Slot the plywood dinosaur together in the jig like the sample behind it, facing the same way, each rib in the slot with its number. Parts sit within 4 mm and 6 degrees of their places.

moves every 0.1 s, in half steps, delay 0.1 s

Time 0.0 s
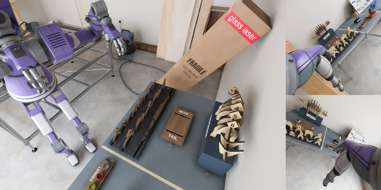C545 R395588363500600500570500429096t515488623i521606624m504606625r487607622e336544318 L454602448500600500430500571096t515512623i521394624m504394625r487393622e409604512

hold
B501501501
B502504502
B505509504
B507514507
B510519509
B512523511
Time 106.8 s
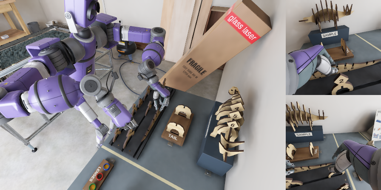C545 R480624339530589534558511420014t515526625i515567625m507543574r490540566e377584325 L515648375486590460407502537000t515464625i517445626m507456574r490460566e518597477

R440506491505458497500 L500492500t501492497i501509496m500500497r500500497
R441512492504460498500 L500478500
R450532494504468498500 L501448498t501491497m500500497r500500497
R462548499504476498500 L507426495m500500497r500500497
R477548502503486500500 L523410483m500500497e501448493
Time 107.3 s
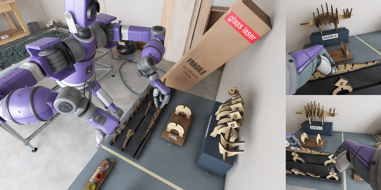C545 R467630338520587546580512441014t515526625i515567625m507543574r490540566e361588329 L516639375486590460407502537000t515463624i516446625m507456570r490460562e518593477

R490534502 L541408467m500500497r500500497e498446480
R497518500 L557416454e494454466
L568434448i502509497m500500497r500499497e491466455
L571456445
L569484446
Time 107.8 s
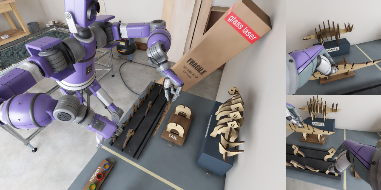C545 R465634338519586546581513443014t515526625i515567625m507543574r490540566e360589330 L532620363485591460407502538000t515462624i517446626m507456565r490459558e516582469

L556508456498498499500i501509497m500500497r500499498
L539516470
L520518486
L508516497
hold
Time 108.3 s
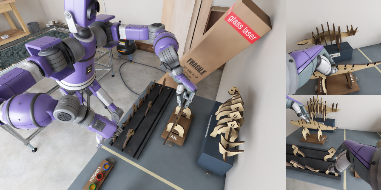C545 R465634338519586546581513443014t515526625i515567625m507543574r490540566e360589330 L539623357486590459407502537000t515462624i517446626m507456563r490458556e515585462

L500504500
hold
hold
hold
L497502500500496500500
L497502500497492500500
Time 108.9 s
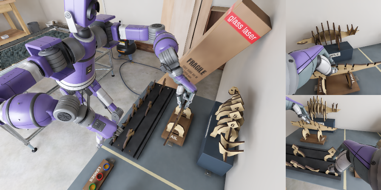C545 R465634338519586547581513443014t515526625i515567625m507543574r490540566e360589330 L539623357486590459407503537000t515462624i517446626m507456563r490458556e515585462

hold
hold
hold
hold
hold
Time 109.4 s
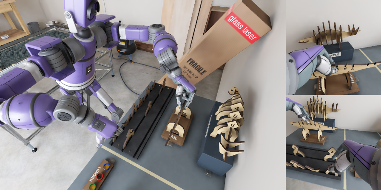C545 R465634338519586547581513443014t515526625i515567625m507543574r490540566e360589330 L538624357488590458406503534000t515462624i517446626m507456563r490458556e515586462

L500510500499500502500
L500520500
L500526500
L500524500e501506498
L500524500e501504498
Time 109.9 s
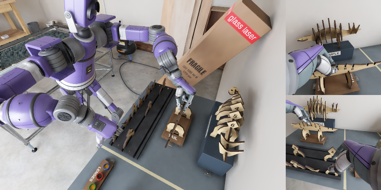C545 R465634338519586547581513443014t515526625i515567625m507543574r490540566e360589330 L538628357487589457406502534000t515462624i517446626m507456563r490458556e515588462

L500522500
L500518500
L499520502
L500514500
hold
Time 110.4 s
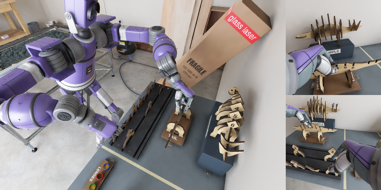C545 R465634338519586546581513443014t515526625i515567625m507543574r490540566e360589330 L538631357487589457406503534000t515462624i517446626m507456563r490458556e515589462

hold
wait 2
L500500500
L500494500
L500484500
L500478500
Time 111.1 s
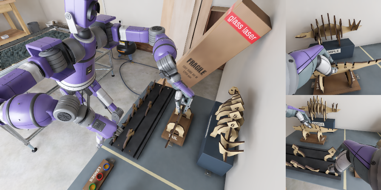C545 R465634338519586547581513443014t515526625i515567625m507543574r490540566e360589330 L538630357487589457406502533000t515462624i517446626m507456563r490458556e515589462

L500478500
L500486500
Lt502492498m500499500r500499500
hold
hold
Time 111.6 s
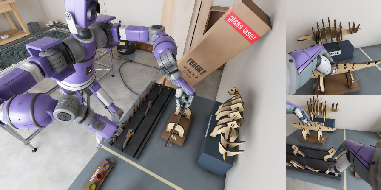C545 R465634338519586547581513443014t515526625i515567625m507543574r490540566e360589330 L538627357487589457406503534000t515463624i517446626m507456563r490457556e515587462

hold
hold
hold
L498492499504502498500
L498486499510506495500
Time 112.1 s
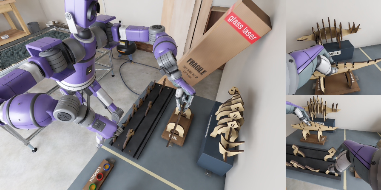C545 R465634338519586547581513443014t515526625i515567625m507543574r490540566e360589330 L538627357487590457406502534000t515463624i517446626m507455563r490457556e515587462

L500496497
L500514500
L502526501
L502526501
L500524500
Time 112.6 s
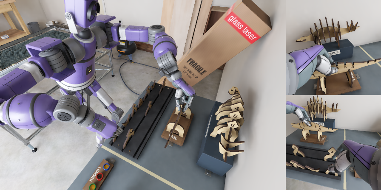C545 R465634338519586546581513443014t515526625i515567625m507543574r490540566e360589330 L538630357488591461407503536000t515463624i517446626m507455563r490457556e515588461

L500524500e500506497
L500518500
L500512500
L500508500
hold
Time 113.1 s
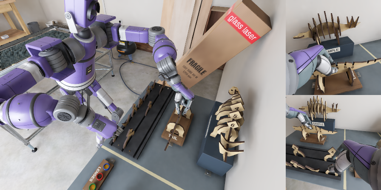C545 R465634338519586547581513443014t515526625i515567625m507543574r490540566e360589330 L538634357488591461407503536000t515463624i517446626m507455563r490457556e515589460

hold
hold
hold
R499522502t500507500i500495500 L500500500497500500500t501496499i501505499
R495540503 L500500500496500502500t499500500i500501500
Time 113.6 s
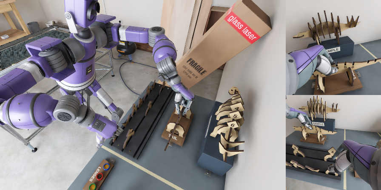C545 R465636338519586546581513443013t515527625i515567626m507543574r490540566e360589330 L538634357488591461407503536000t515463624i517446626m507455563r490457556e515589461

R493540502i500495500 L502502501496500502500t500501500i500499500
R496526502t500506499i500494500 Lt500502500i500498500
R500512500t500506500i501495500 L500500500t501502500i500498500
R500504500i501494500 L498496499t500503500i499497500
Rt500505500i501494500 L498482499t500508500i499491500m500502503r500502504
